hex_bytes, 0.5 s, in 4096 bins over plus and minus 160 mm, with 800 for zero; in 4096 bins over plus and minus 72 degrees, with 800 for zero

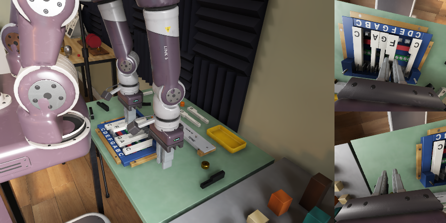R 13 462 513, -1 100 0, -55 0 84, 16. L -113 477 734, 0 100 0, -54 0 84, 11. Base. Camera 541, 2 50 86, 100 -5 0

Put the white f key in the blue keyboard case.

7FF805802800800800D35806809848800800800EB7800800800
